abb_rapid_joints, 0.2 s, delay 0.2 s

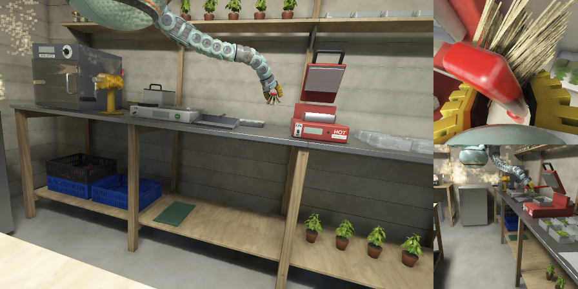R joints 65 22 2 5 31 -17 -86, 556 -526 1053, 57 -41 -71, 5 88 -47, 33. Torso joints 771. Camera -649 -575 1008, 94 27 -20, 29 -95 8
MoveAbsJ [65.4,22.2,1.6,5.2,30.5,-17.1,-85.9], vmax, fine, tool0;
g_MoveTo 33.1;
Set_torso [771.4];

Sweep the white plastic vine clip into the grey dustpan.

MoveAbsJ [66.5,22.7,0.8,4.1,31.3,-16.1,-87.8], vmax, fine, tool0;
g_MoveTo 0.0;
Set_torso [813.5];
